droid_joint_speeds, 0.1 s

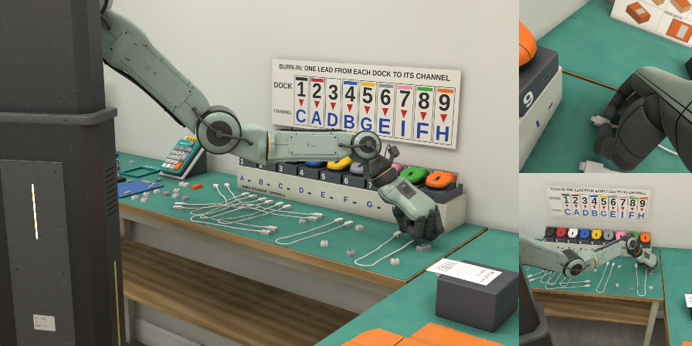R joints 72 38 50 -20 -56 64, 280 -731 7, 28 -12 -95, -56 -83 -6, 0, tips 22 42 128, 24 70 131, 8 53 77, -14 51 68. Torso joints 635. Base. Camera -1298 -672 552, 95 20 -24, 21 -98 0

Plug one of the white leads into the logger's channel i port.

[0.11, 0.38, -0.73, -0.08, 0.42, 0.14, 1.00, 0.000, 0.000, 0.000, 0.000, 0.000, 0.000, 0.000, 0.000, 0.000, 0.000, 0.000, 0.000, 0.000, 0.000, 0.000, 0.00]
